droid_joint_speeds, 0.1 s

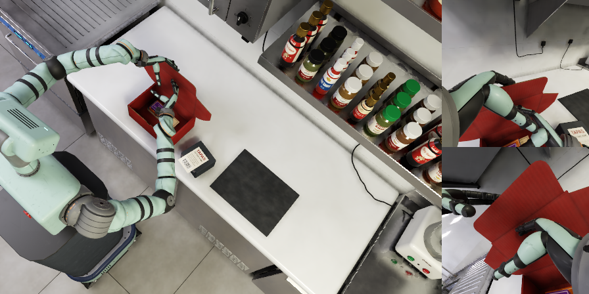R joints 43 24 -39 86 16 -17 125, 602 21 257, 25 97 -4, 97 -25 0, 81, tips 13 -10 103, 18 89 104, 3 89 106. L joints 69 32 -36 82 78 -72 87, 609 -1 346, 1 -71 -71, -100 -1 0, 81, tips 13 10 103, 18 -90 104, 3 -90 105. Torso joints 354. Base. Camera -13 -555 1575, 40 15 -91, 64 -75 16

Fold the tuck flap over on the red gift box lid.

[0.00, -0.02, -0.01, -0.06, -0.02, 0.05, -0.02, 0.00, 0.000, 0.000, 0.000, 0.000, 0.000, 0.000, 0.000, 0.000, 0.000, -0.17, 0.11, -0.04, 0.44, -0.11, -0.08, 0.32, 0.00, 0.000, 0.000, 0.000, 0.000, 0.000, 0.000, 0.000, 0.000, 0.000, 0.000, 0.000, 0.000, 0.00]
